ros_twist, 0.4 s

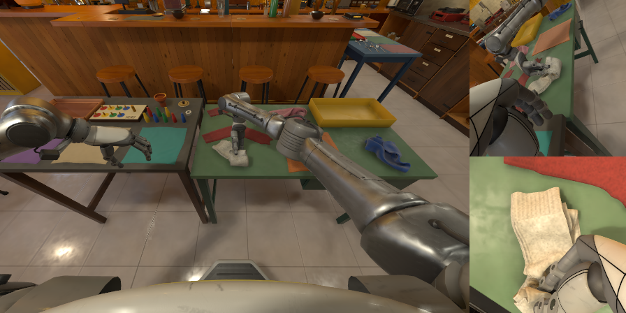R 626 -5 852, -88 0 -47, 47 0 -88, 2, tips 16 37 136, 24 55 136, 6 56 136, -11 52 131. L 461 343 1000, 0 0 -100, -50 87 0, 69, tips 12 -8 134, 25 -94 135, 7 -93 135, -11 -94 131. Base. Head 0 50. Camera 133 3 1415, 64 0 -77, 0 -100 0

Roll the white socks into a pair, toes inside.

right_twist: {linear: {x: -0.003, y: 0.001, z: 0.004}, angular: {x: 0.00, y: 0.00, z: 0.00}}
right_gripper: {position: 0.000}
right_thumb: {thumb_x: -0.004, thumb_y: -0.042, thumb_z: 0.014}
right_index: {index_x: 0.005, index_y: 0.035, index_z: 0.009}
right_middle: {middle_x: -0.001, middle_y: 0.022, middle_z: 0.005}
right_ring: {ring_x: 0.000, ring_y: 0.016, ring_z: -0.001}
left_twist: {linear: {x: 0.000, y: 0.000, z: 0.000}, angular: {x: 0.00, y: 0.00, z: 0.00}}
left_gripper: {position: 0.069}
left_thumb: {thumb_x: 0.000, thumb_y: 0.000, thumb_z: 0.000}
left_index: {index_x: 0.000, index_y: 0.000, index_z: 0.000}
left_middle: {middle_x: 0.000, middle_y: 0.000, middle_z: 0.000}
left_ring: {ring_x: 0.000, ring_y: 0.000, ring_z: 0.000}
cmd_vel: {linear: {x: 0.000, y: 0.000}, angular: {z: 0.000}}
head: {pan: 0.00, tilt: 0.00}
